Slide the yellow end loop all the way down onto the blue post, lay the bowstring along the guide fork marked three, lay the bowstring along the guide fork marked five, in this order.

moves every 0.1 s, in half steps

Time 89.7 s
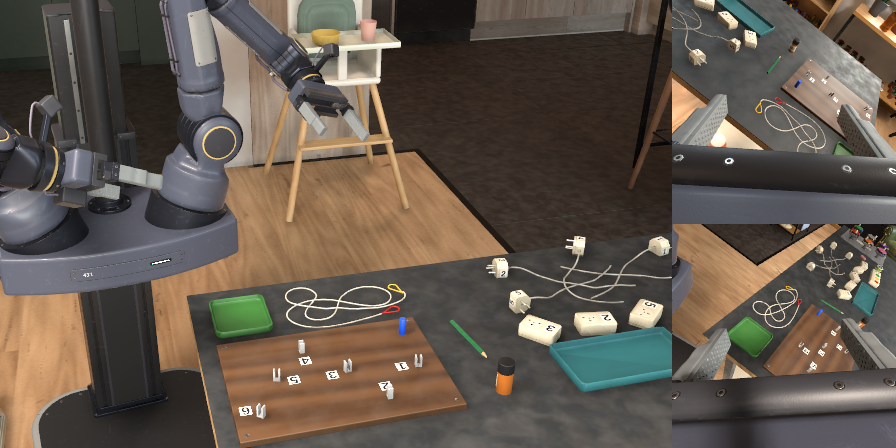C527 R429635539573545552569459440110e346583570 L509650634549541423431466437110e434571646

R499498502 L499498502
hold
L503500503498500499500
L509500502
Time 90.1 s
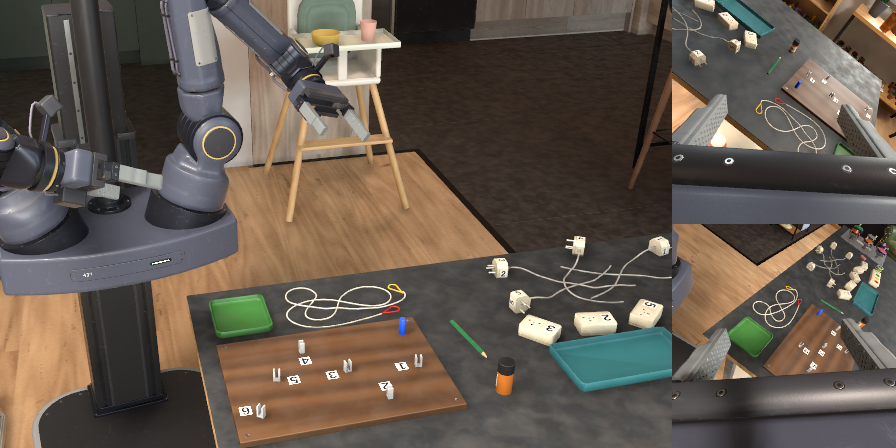C527 R429635539573545552569459440110e346583570 L509650634550540423430466437110e434571647

L517502502497498497500e510498522
L523504501498498496500e512498532
L527506500497498495500e519498536
L534510498497496495500e528500538
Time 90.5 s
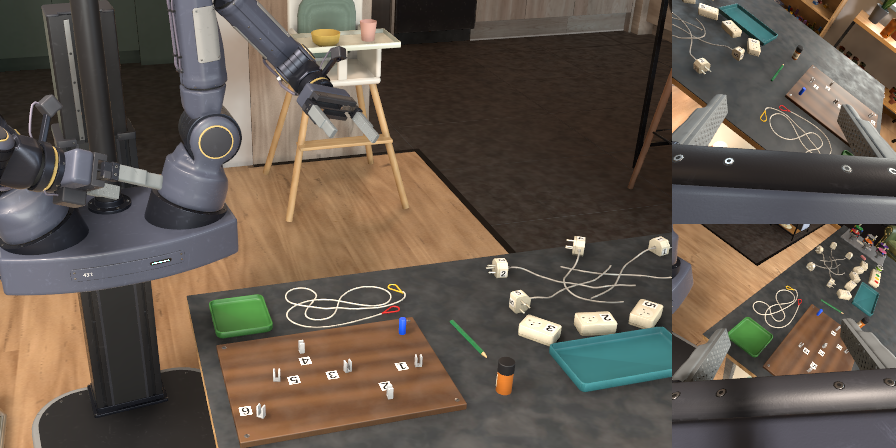C527 R429635539573545552569459440110e346583570 L514651633552537423430466437110e437571652

L538516496e534500540
L541522493500496497500e542502540
L545528488e549504538
L544536483503496500500e555508535
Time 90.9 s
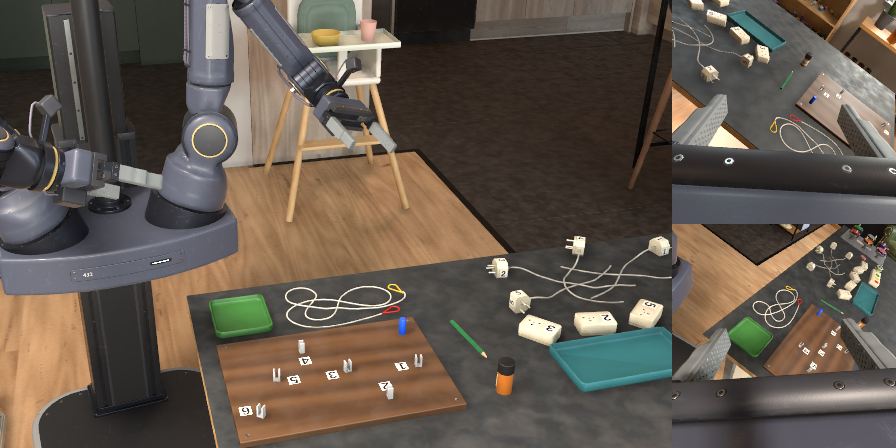C527 R429635539573545552569459440110e346583570 L524656631554537424431467435110e446572661

L542546479506496502500e561510527
L539554473509498505500e565512517
L536562465512500505500e570516508
L527564460516500506500e566516497
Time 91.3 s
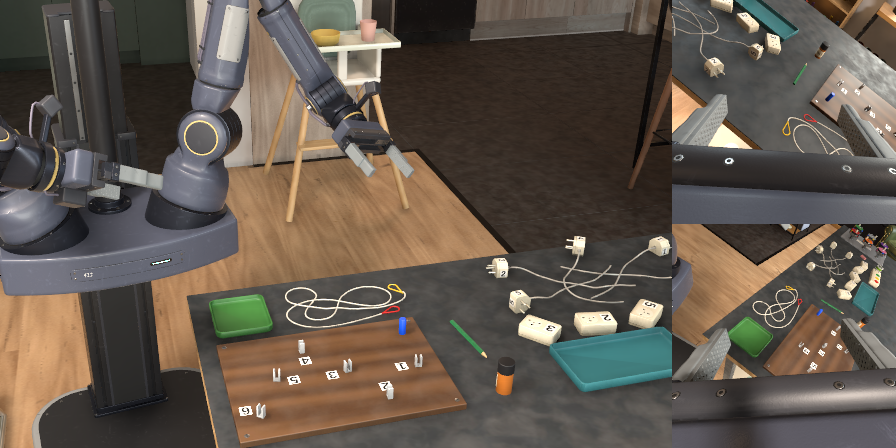C527 R430635539573545552569459440110e346584570 L532668624553544427433470433110e460574664

L518568458519502506500e563514486
L513570455522504508500e559516475
L507572453525506508500e554518465
L498564453524508505500e547514456
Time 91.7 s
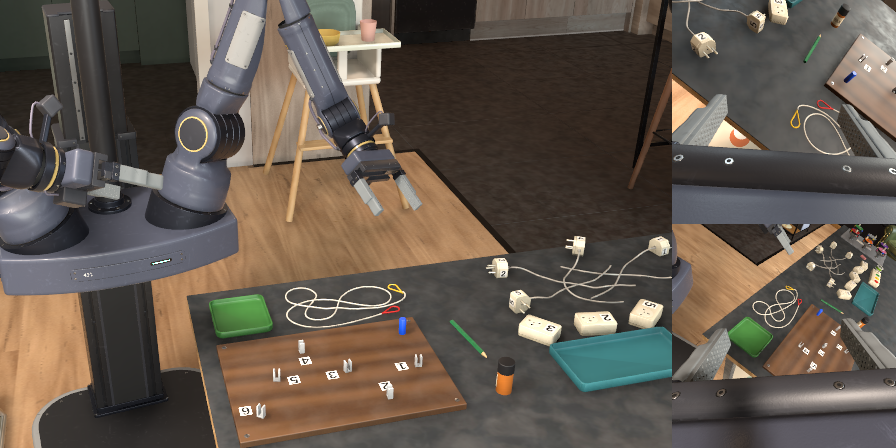C527 R430635539573545552569459440110e346583570 L534683615548558434432477431110e473578660

L493562457526510504500e539514449
L490556460527510502500e530514447
L486550464527510502500e522512447
L484544467526510501500e515510447
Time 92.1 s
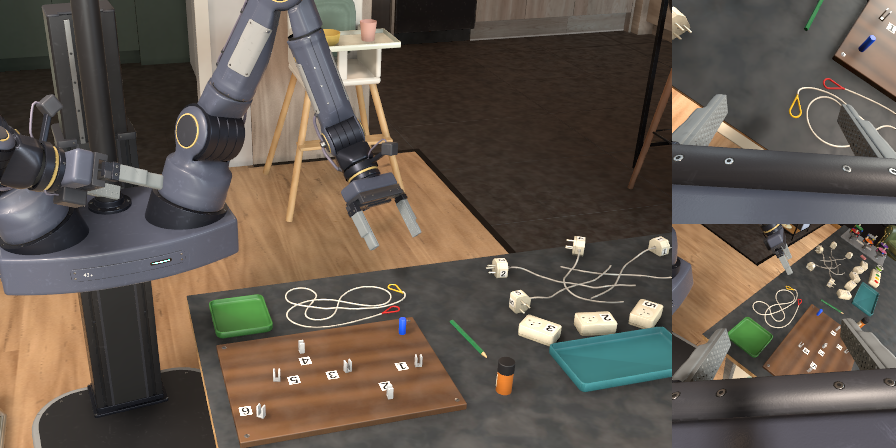C527 R430635539573545552569459440110e346583570 L532695606542570443427489433110e480580649

L485536471521510500500e509508450
L486530477518510500500e504508456
L488522484517508499500e500506463
L488516487514506499500e497504470
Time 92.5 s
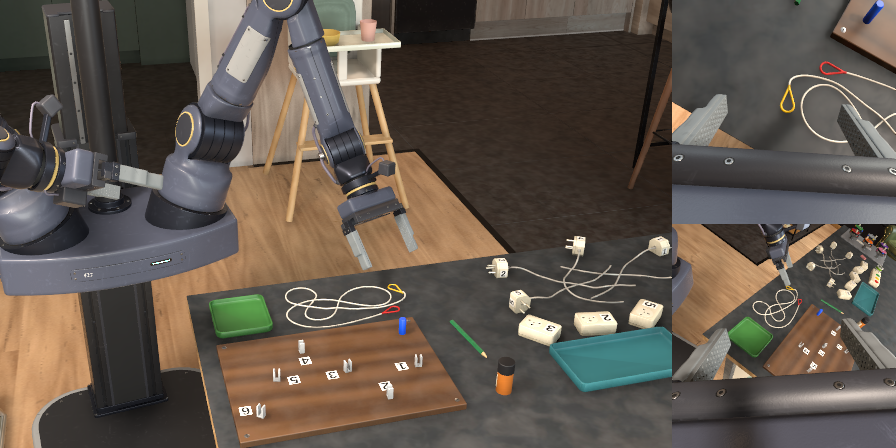C527 R430635539573545552569459440110e346583570 L530701601539577450423498437110e481582640

L492510491508504499500e497502479
L494504495506502500500e499502486
Le500500494
hold
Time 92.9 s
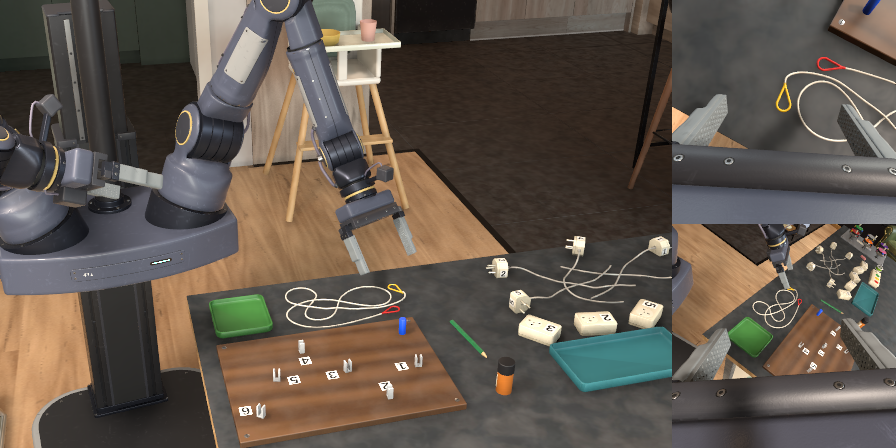C527 R430635539573545552569459440110e346583570 L529702600539579452422500437110e480582637

hold
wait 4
L499496502
hold
hold
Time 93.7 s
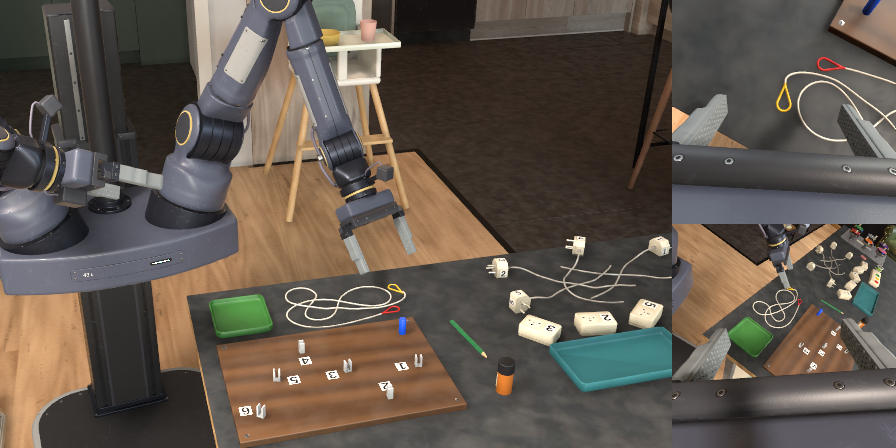C527 R430635539573545552569459440110e346583570 L529702600539579452422500437110e480582637

hold
L499502502500500500460
L499506502500500500460
L500508500500500500460
L501510498
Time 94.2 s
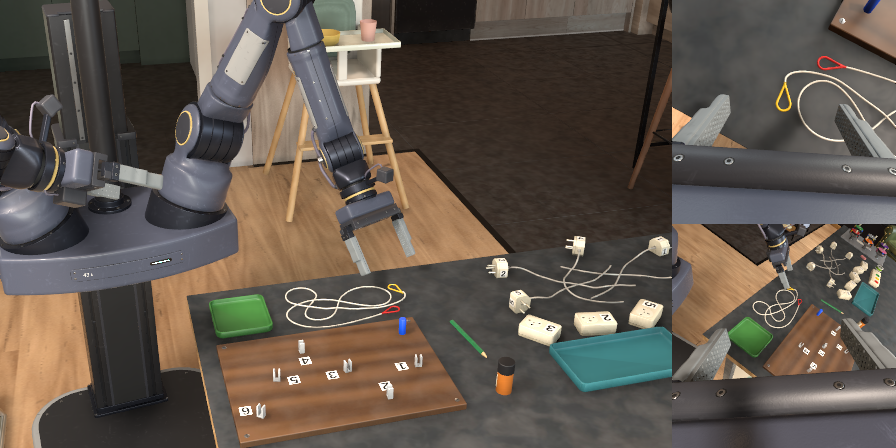C527 R430635539573545552569459440110e346583570 L529703600538579452422500437097e481583636

L501510498500502500460
L500510500498502499460
L500510500498500499460
L500510500500500500460
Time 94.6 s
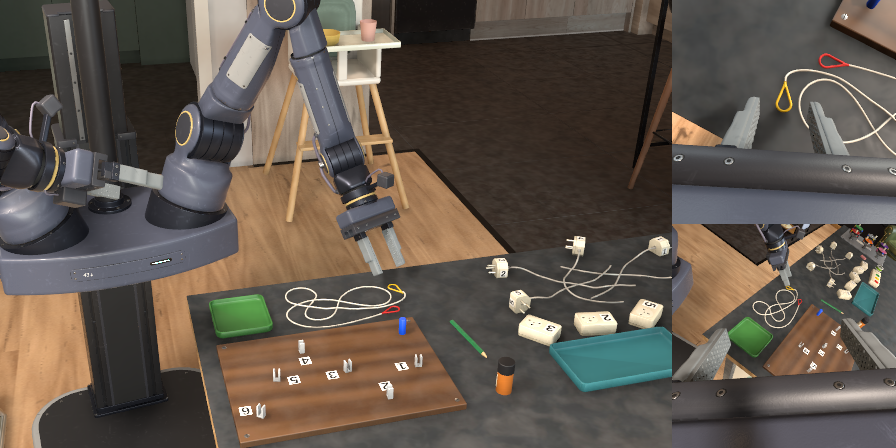C527 R430635539573545552569459440110e346583570 L530705600538579452422500438040e483585632

L501510498
L498510499
L498510499
L500508500
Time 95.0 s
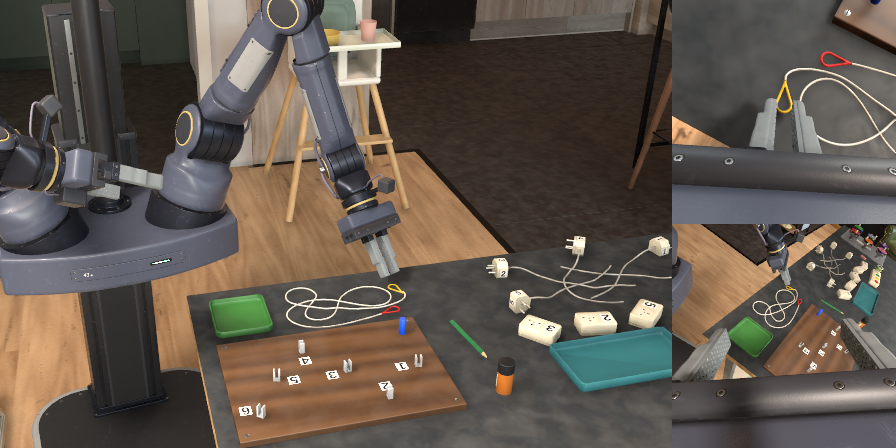C527 R430635539573545552569459440110e346583570 L530708599538579452421500438014e484587629

L500510500
L498510499
L498510499
L500510500
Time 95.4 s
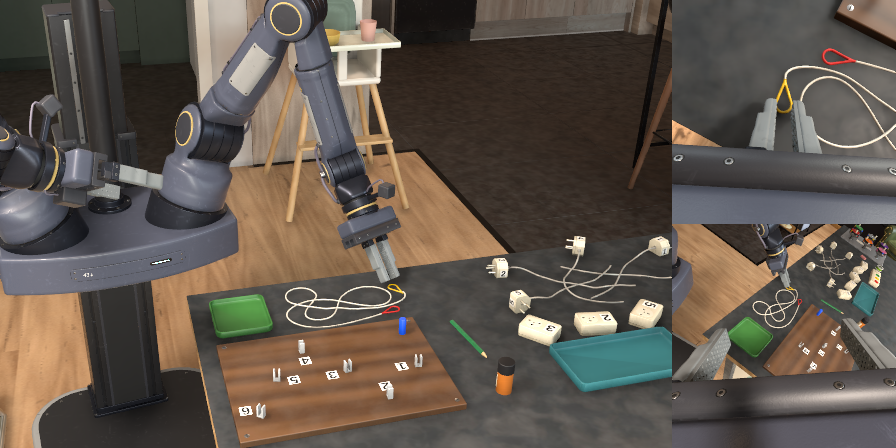C527 R430635539573545552569459440110e346583570 L530710599538579452421500438014e486589626

L500510500
L500510500
L500510500
L500510500
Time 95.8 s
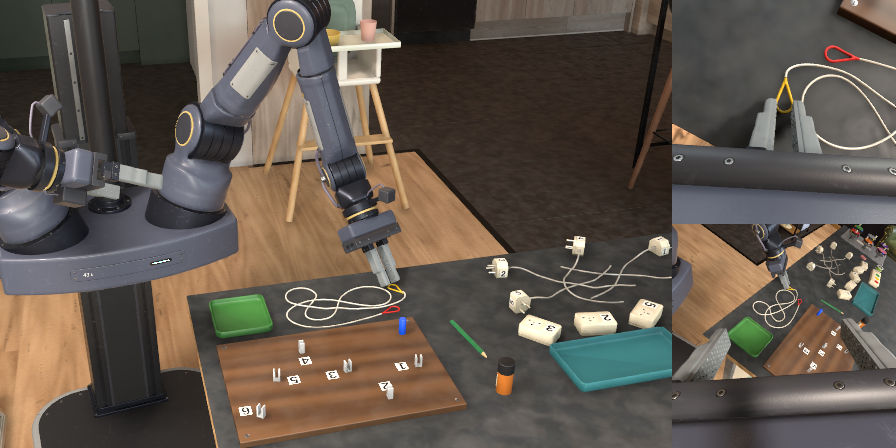C527 R429635539573545552569459440110e346583570 L530712599538579451421500438014e487590624

L499498502
hold
hold
hold
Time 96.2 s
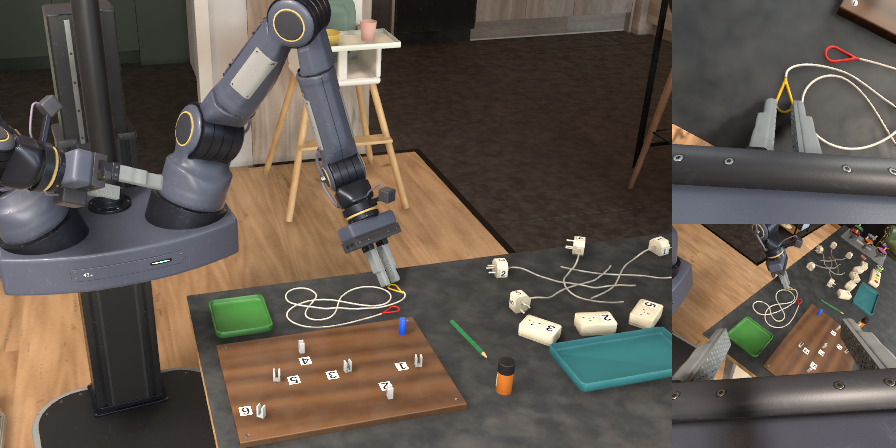C527 R430635539573545552569459440110e346583570 L530712599538579452421500438014e487590624

hold
hold
L499498502500500500518
hold
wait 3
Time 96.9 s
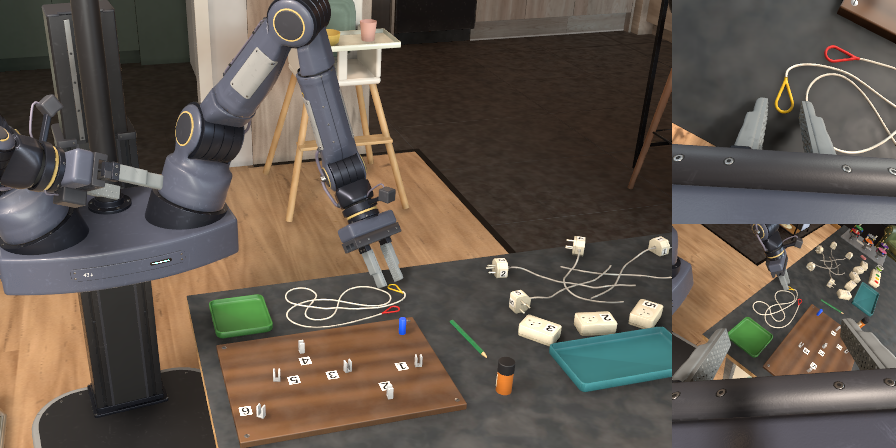C527 R430635539573545552569459440110e346583570 L530712599538579452421500438032e487590624

hold
L501498498
L504498493
L508498488
L509498487
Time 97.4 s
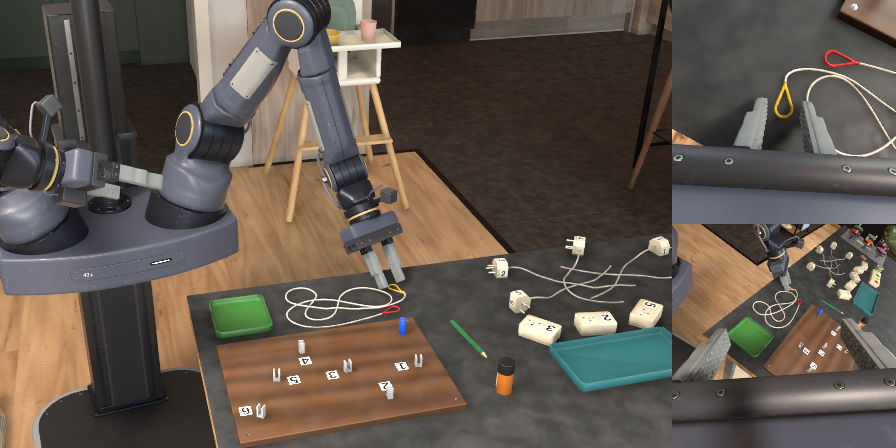C527 R430635539573545552569459440110e346583570 L531712597538579452421500438032e487590624

L508498491499500502500
hold
hold
hold
L497500500500500500494
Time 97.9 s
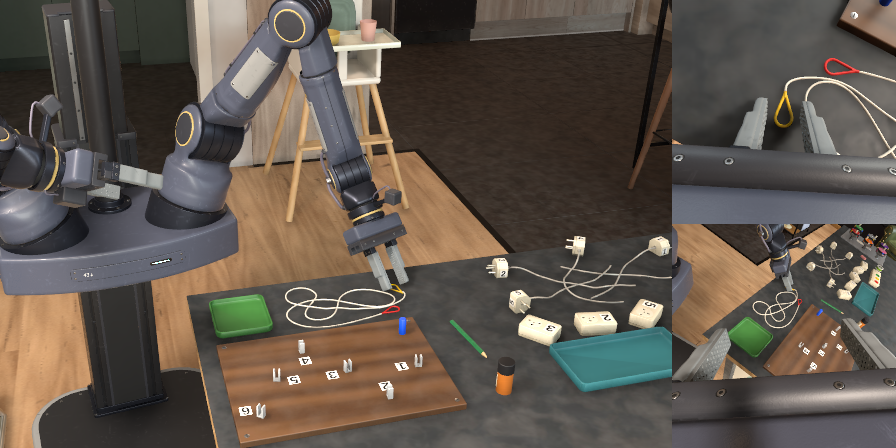C527 R430635539573545552569459440110e346583570 L533712596537579451421499438032e488591624

hold
L499498502
L499498502500500500494
hold
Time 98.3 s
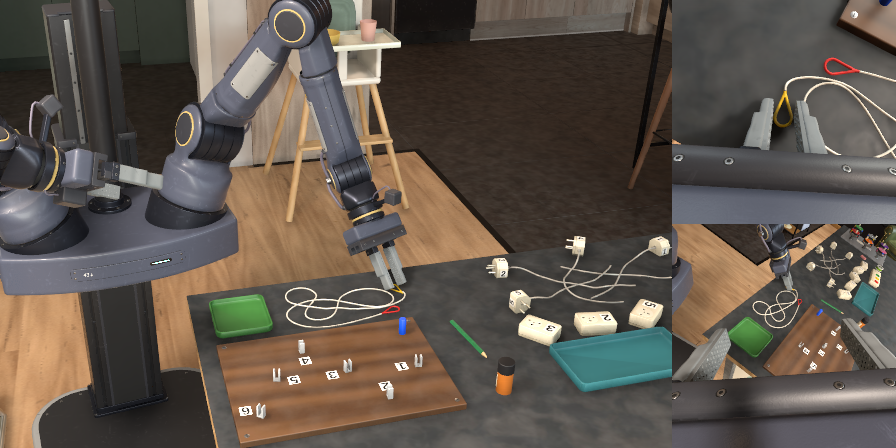C527 R430635539573545552569459440110e346583570 L533712596537579451421499438020e487591624

L499498502500500500494
hold
L500498500500500500494
L498494499500502500500
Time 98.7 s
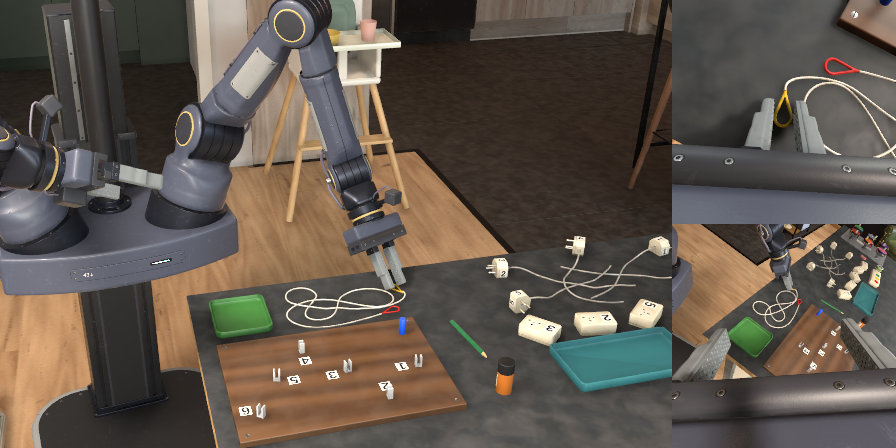C527 R430635539573545552569459440110e346583570 L533712596537579452421499438019e487591624

L498474493501506498500
L496454486501512498500
L497444470500524500500
L499444459498532499500
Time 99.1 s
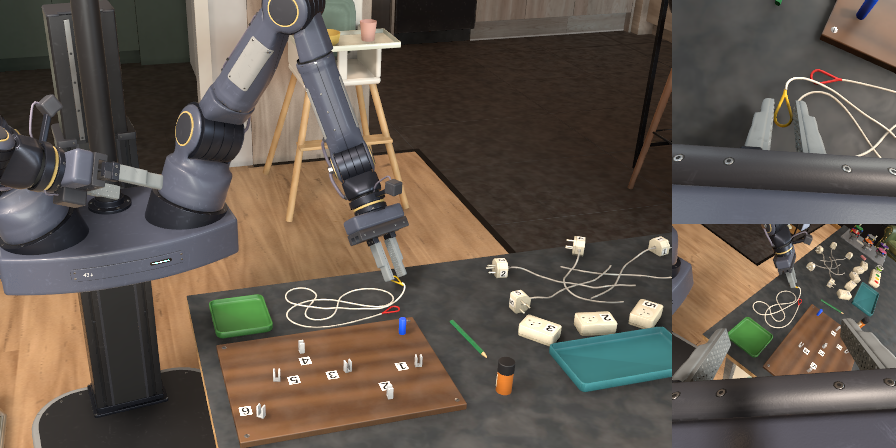C527 R429635539573545552569459440110e346583570 L532704592533579449416500446019e484586632

L500458452498536499500
L498474448500538500500
L498486448500536500500
L496490446500536500500
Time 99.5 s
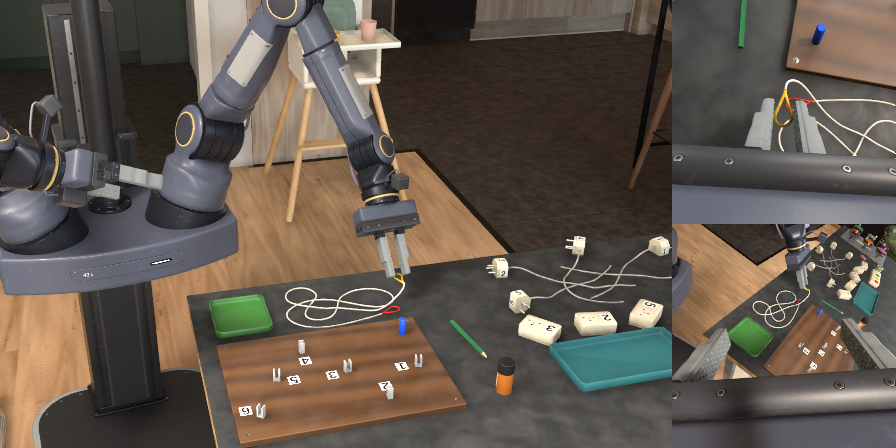C527 R430635539573545552569459440110e346583570 L532698582519579442405500469019e484585634

L496494446500538500500
L496494446500538500500
L496494444500536500500
L496496441498536499500
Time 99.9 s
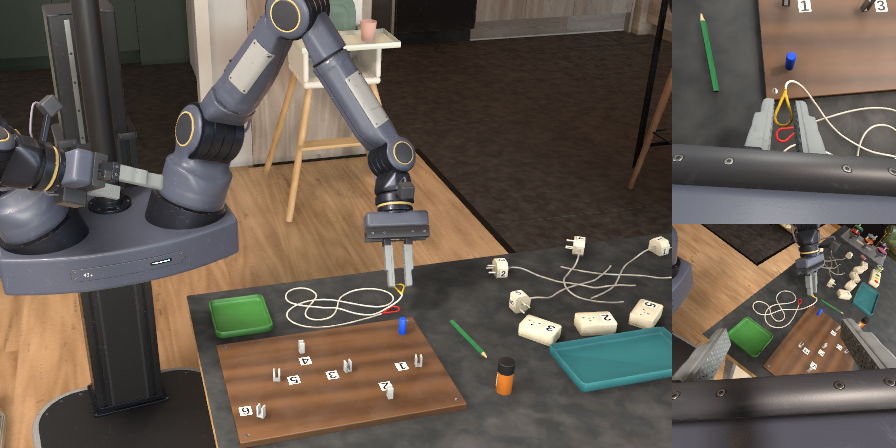C527 R430635539573545552569459440110e346583570 L532697570503579439400500495019e487589627

L497500431498536499500
L498504429500532500500
L498508435500522500500
L499508449498514499500
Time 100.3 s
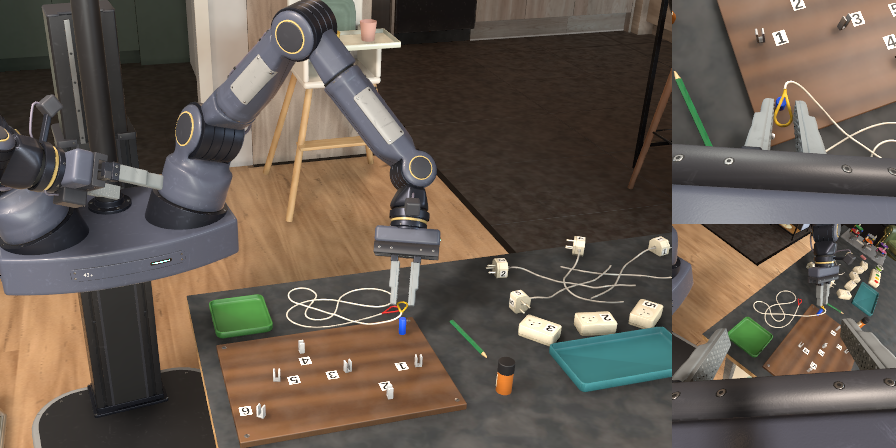C527 R430635539573545552569459440110e346583571 L532699556490579440401500517019e490596617

L498504472497506500500
hold
L499498502500500500500
hold
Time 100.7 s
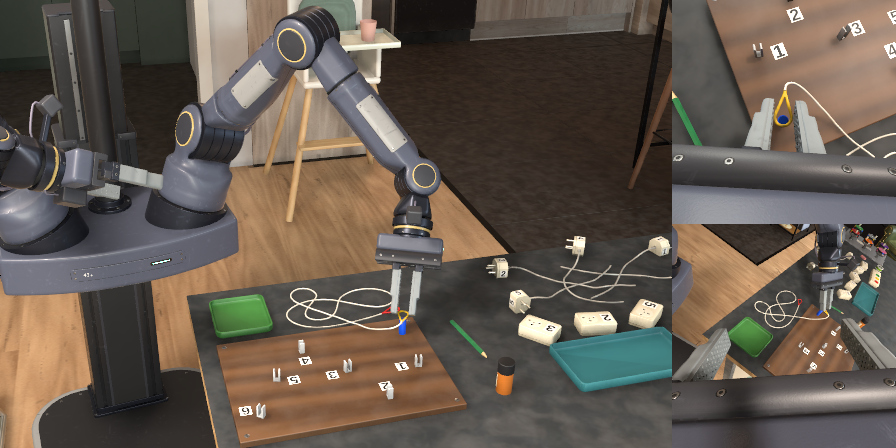C527 R430635539573545552569459440110e346583571 L532699553488579440402500520019e490597615

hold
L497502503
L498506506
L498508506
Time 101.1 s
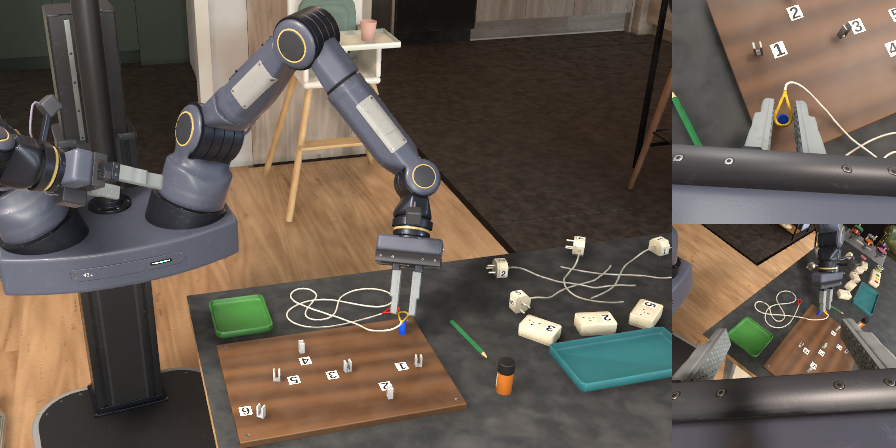C527 R430635539573545552569459440110e346583571 L532700553488579440402500520019e491598615

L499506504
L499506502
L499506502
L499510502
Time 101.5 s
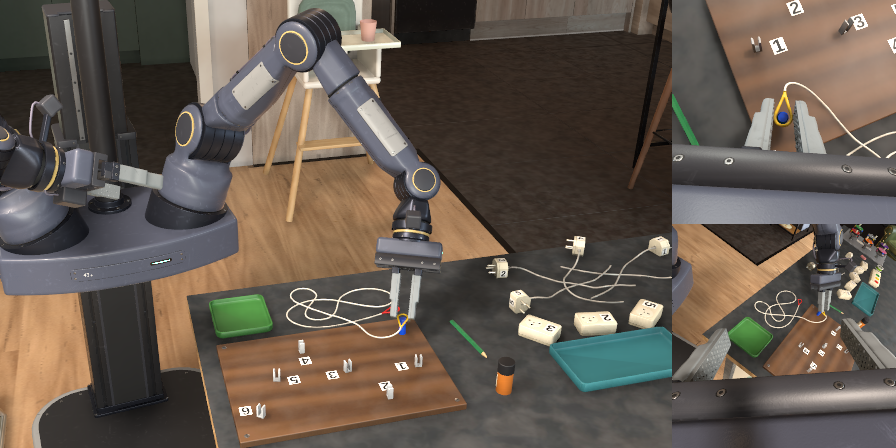C527 R430635539573545552569459440110e346583571 L532702553488579440402500520019e491599615

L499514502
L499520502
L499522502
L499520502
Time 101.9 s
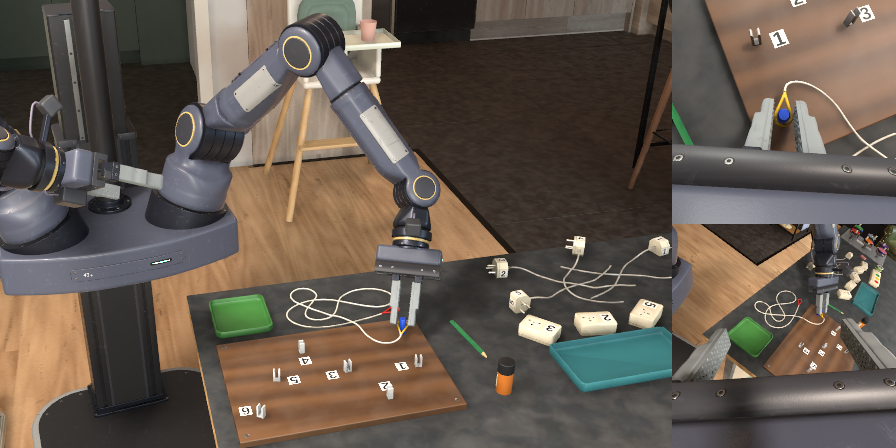C527 R430635539573545552569459440110e346583571 L532706553488579440402500520019e493601614

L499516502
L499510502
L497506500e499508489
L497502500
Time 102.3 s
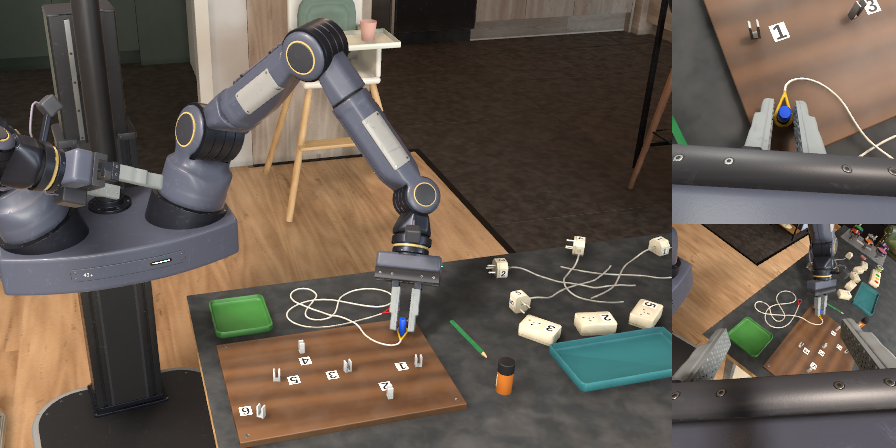C527 R430635539573545552569459440110e346583571 L532708553488579440402500520019e494602613

hold
hold
hold
L499498502500500500510
L499498502500500500509
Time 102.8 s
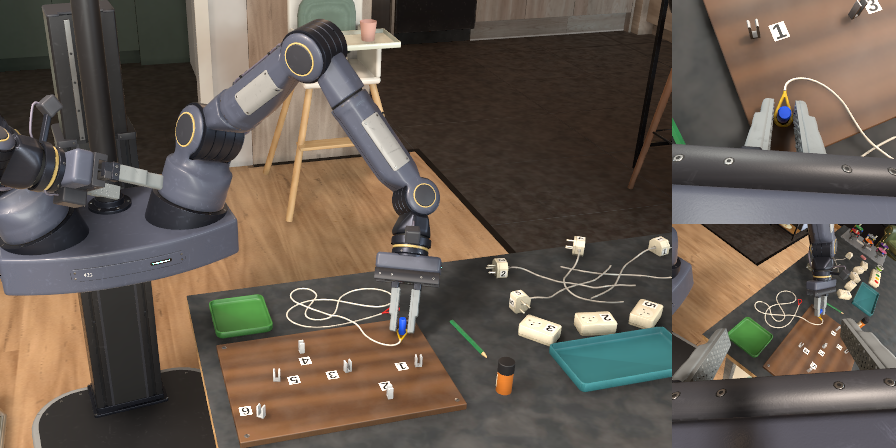C527 R430635539573545552569459440110e346583571 L532709553488579440402500520019e494603612

hold
hold
hold
hold
L500484503500498500500
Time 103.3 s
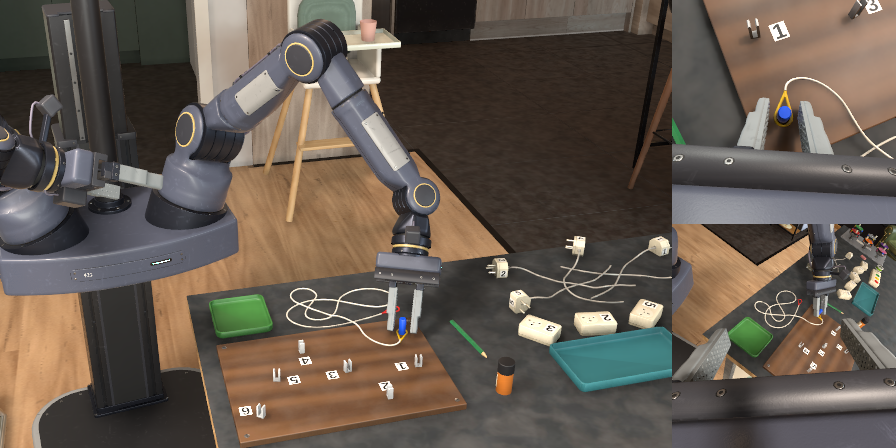C527 R430635539573545552569459440110e346583571 L532709553488579440402500520028e494603612

L499460507500496500500
L491446513501486498500
L477448520503474500500
L465462525503466500500
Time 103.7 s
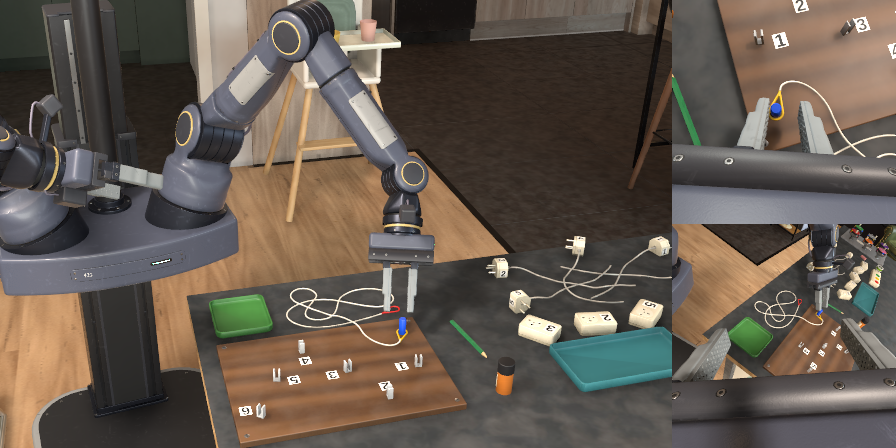C527 R430635539573545552569459440110e346583571 L529699556496580440400500507028e488595617

L456480526503462500500
L454496526503462500494
L452500527504462501500
L452500530504462501500
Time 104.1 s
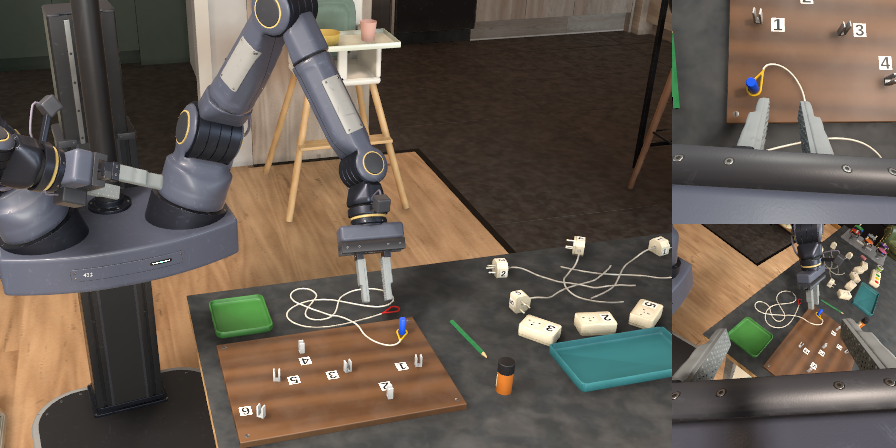C527 R430635539573545552569459440110e346583570 L520698562512581443402500480028e481586624

L451498529503462500500
L455500527504464501500e476480519
L458502527505468504494e457482489
L462502520503474503500e438484462
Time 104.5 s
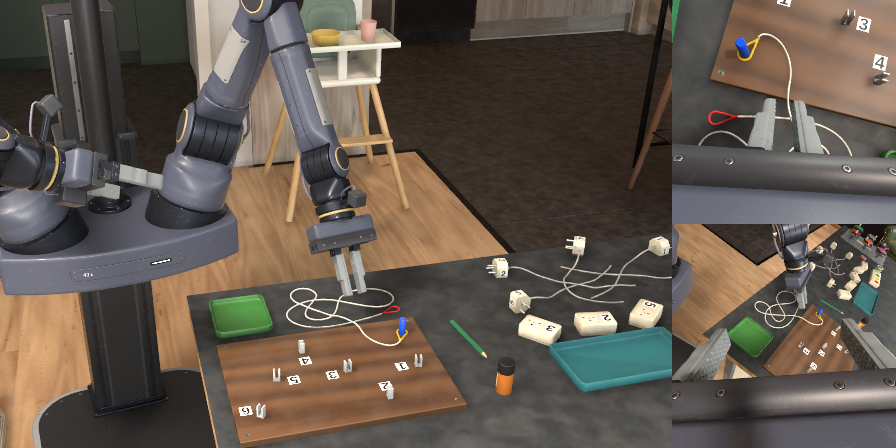C527 R430635539573545552569459440110e346583570 L511698567524583449410499457016e475582628

L462502522503470500500e419486450
L459500525503466500500e403490447
L454498529503462503500e392494451
L452498527503460503500
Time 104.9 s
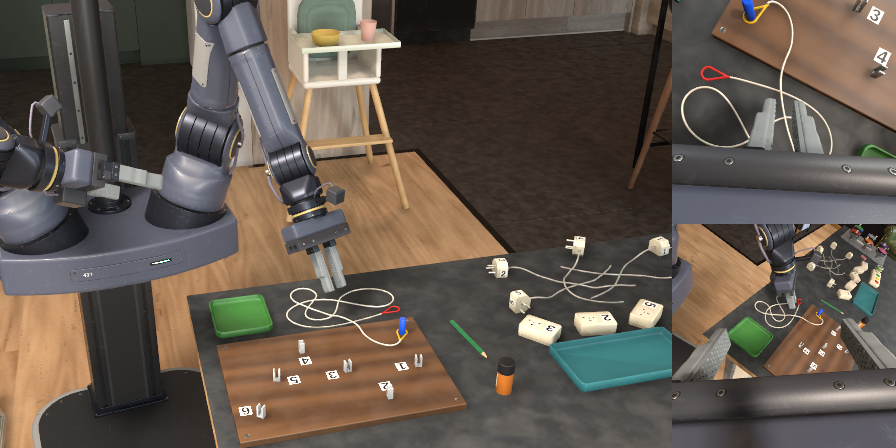C527 R429635539573545552569459440110e346583570 L503698572534584458423500436016e456579619

L454498529502460501497
L452500530502460501500
L452500530502462501500
L455500527503464503500
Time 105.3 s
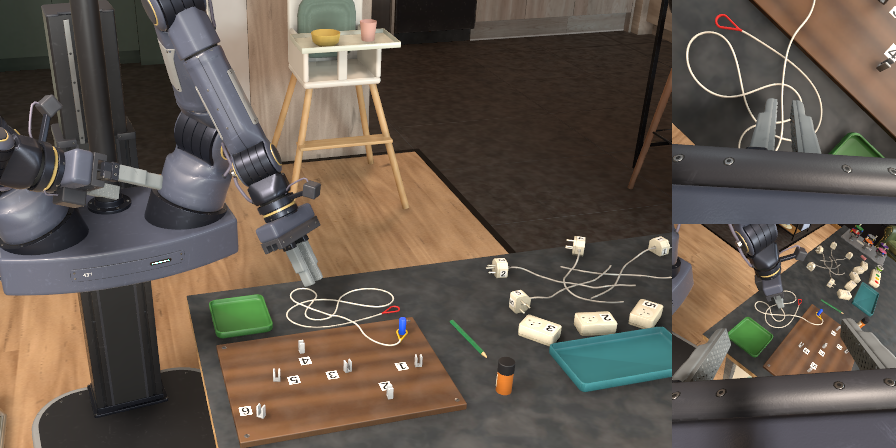C527 R429635539573545552569459440110e346583570 L493698578544585470444500417013e435580614

L469498521502474501500
hold
L496500505
hold
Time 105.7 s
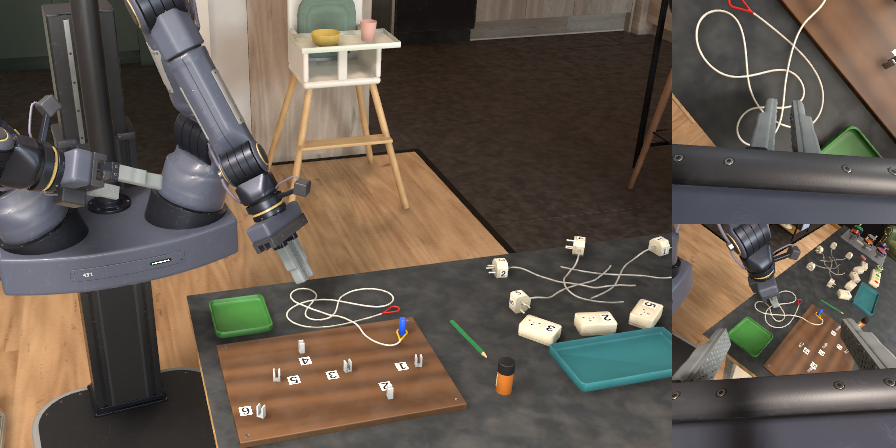C527 R429635539573545552569459440110e346583570 L490698580545585474451500413013e428581614

hold
hold
L515516492502504501497
L530536484500506503500
L540550479499508502500e537542424
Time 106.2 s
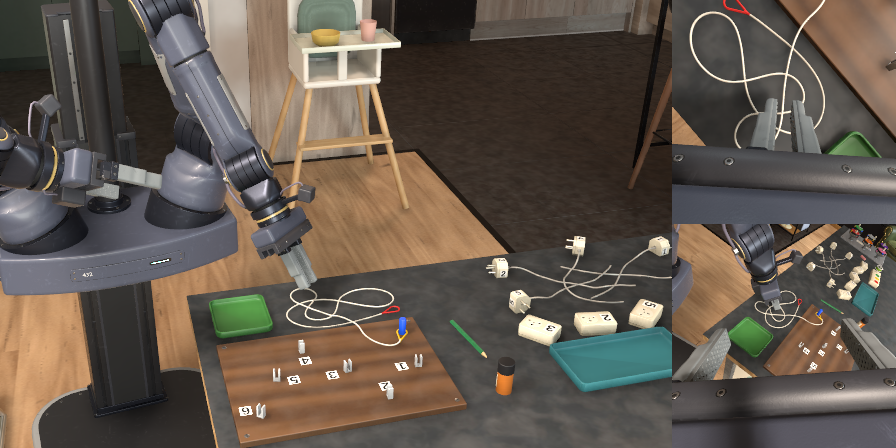C527 R429635539573545552569459440110e346583570 L493702578544586474449500414013e432583609

L537552479499508502500e522554421
L523546486
L511536494500502500500
L504518498
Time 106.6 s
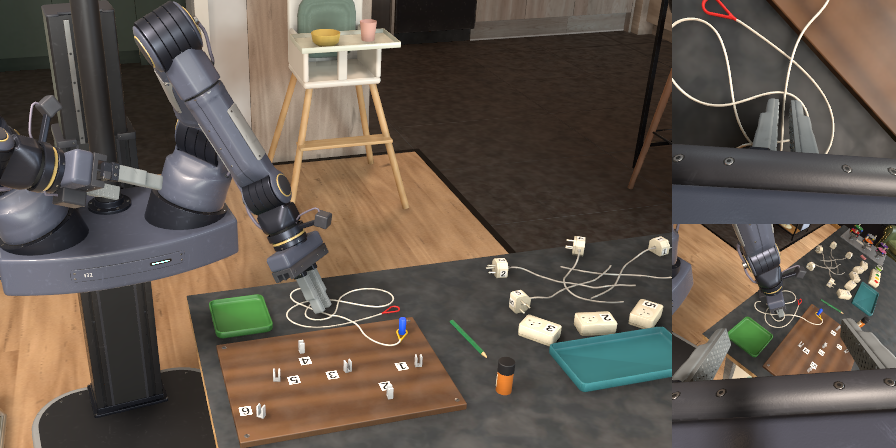C527 R429635539573545552569459440110e346583571 L498712574543586472446500416010e434593595

Le495512488
hold
L502500501500500500496
hold
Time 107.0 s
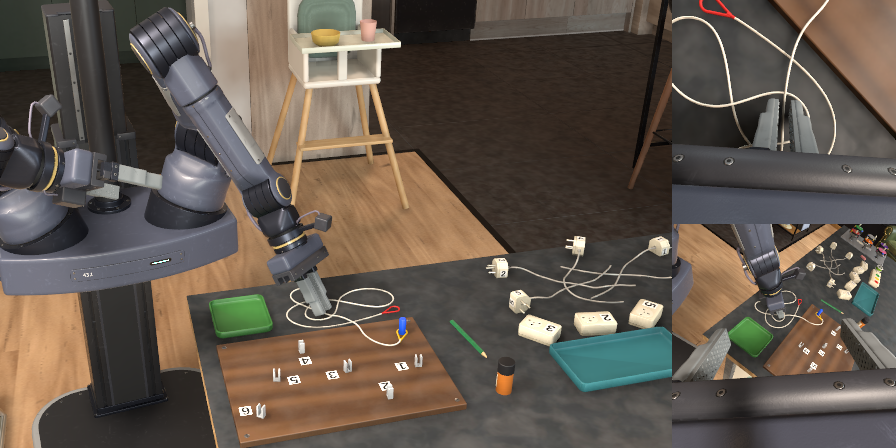C527 R429635539573545552569459440110e346583570 L498712574543586472446500416010e433594594

hold
hold
hold
hold
L502500501500500500507
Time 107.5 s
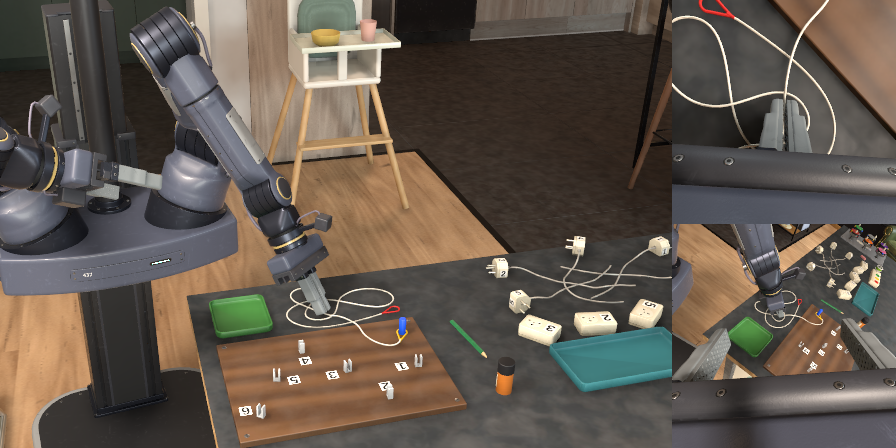C527 R429635539573545552569459440110e346583570 L498712574543586472446500416002e434594594

hold
hold
hold
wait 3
L500498503498500499503
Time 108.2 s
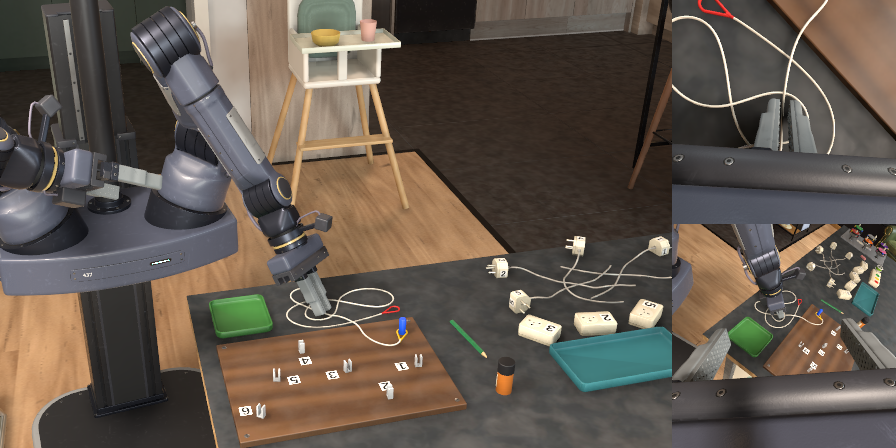C527 R429635539573545552569459440110e346583570 L498712574542586472446500416008e434594594

L500498503498500499503
L500500503500500500503
L502500501500500500497
hold
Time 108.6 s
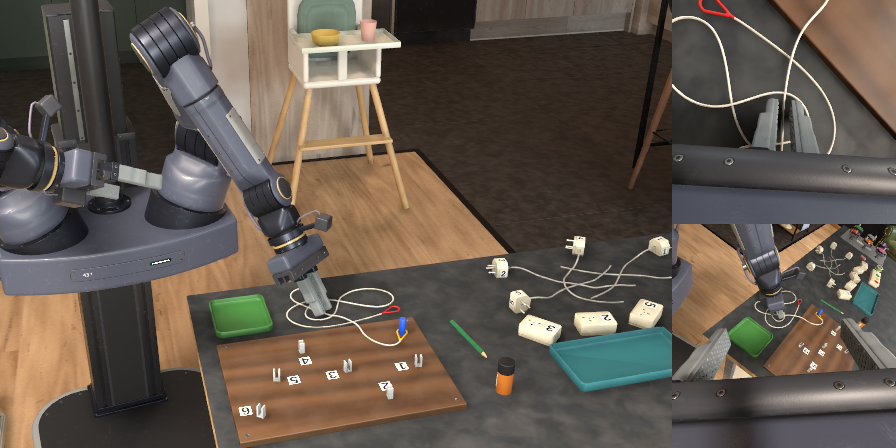C527 R429635539573545552569459440110e346583570 L498712574543586472446499416011e434594594

hold
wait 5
L499500502500500500506
L499498502500500500503
hold
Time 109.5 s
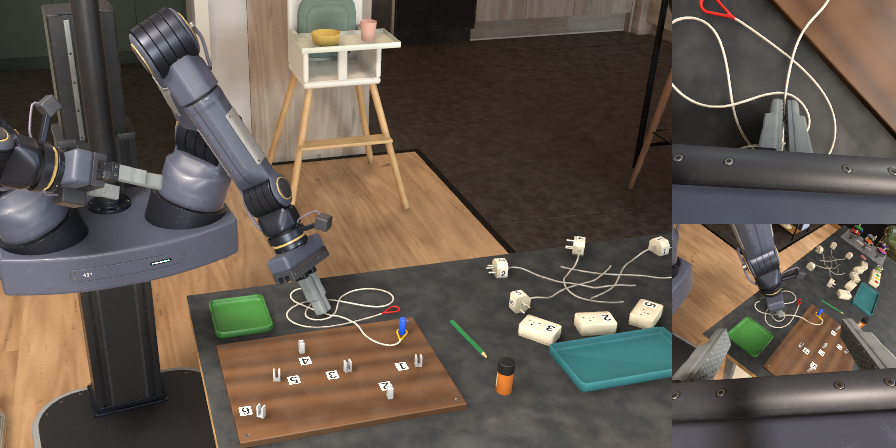C527 R429635539573545552569459440110e346583570 L498712574543586472446500416003e433594594

hold
L499500502
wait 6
L500500503
hold
hold
hold
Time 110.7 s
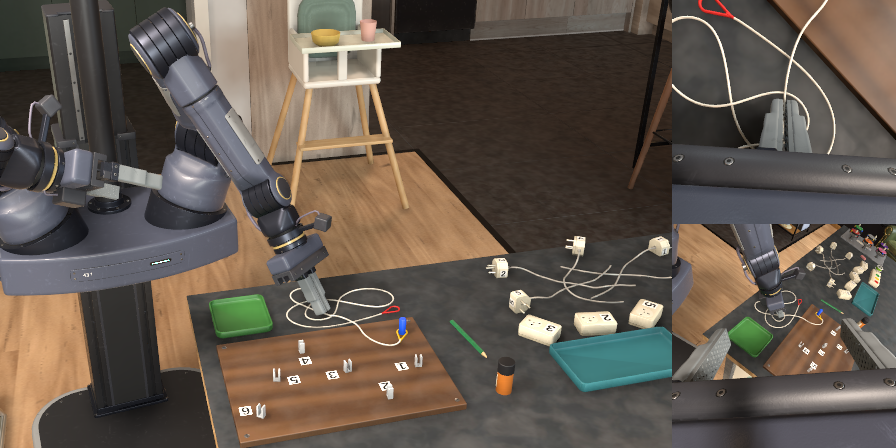C527 R429635539573545552569459440110e346583570 L498712574543586472446500416002e433595594

L502496501
L504476495500502497500
L505454486498508496500
L508446467498514496500
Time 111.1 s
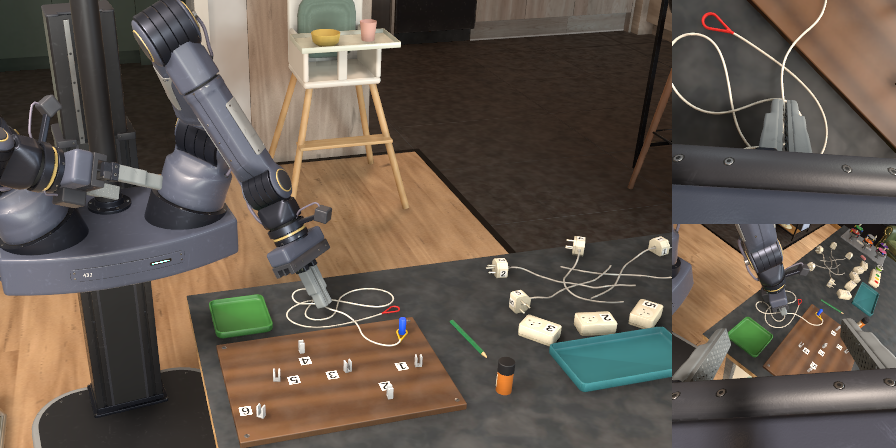C527 R429635539573545552569459440110e346583570 L499706572543585470443500418002e434591598

L512450447497522497500
L518470428495528496500
L521488415495534493500
L521498406492538493500
